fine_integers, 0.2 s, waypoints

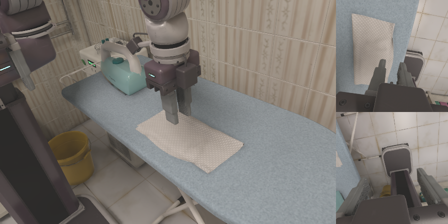R 347 26 1134, 0 0 -100, 0 -100 0, 94. L 503 284 1018, 1 0 -100, -2 -100 0, 25. Camera 830 1 1336, -64 50 -59, 68 73 -11
34663,2640,113395,31399,3,32,9400,50270,28450,101815,-31374,318,-85,2517

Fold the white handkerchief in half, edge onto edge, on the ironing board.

done
